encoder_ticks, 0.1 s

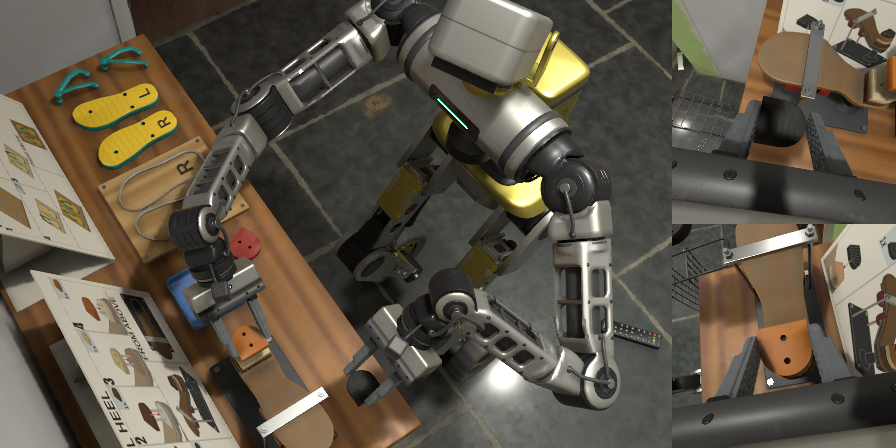R joints 74 4 -51 53 -96 78 -47, 577 73 154, 4 67 -74, 100 -6 0, 48. L joints 44 50 -27 127 46 -96 -138, 482 243 181, 67 -4 -74, -6 -100 0, 47. Torso joints 331. Camera 804 501 1405, -33 -36 -88, -79 61 5
2885,2088,1466,2653,952,2941,1517,48,2550,2615,1738,3496,2577,952,481,47,331

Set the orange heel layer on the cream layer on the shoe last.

2881,2090,1465,2656,951,2938,1517,38,2550,2615,1738,3496,2577,952,481,37,331
